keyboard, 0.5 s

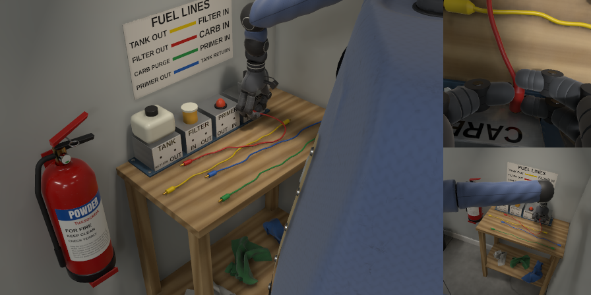R 84 874 1445, -1 100 3, -67 1 -74, 2, tips 0 -14 158, 15 7 162, -15 14 160. Base. Camera 919, -2 57 82, 100 4 0

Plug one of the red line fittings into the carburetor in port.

> a7 r2 w8 x2
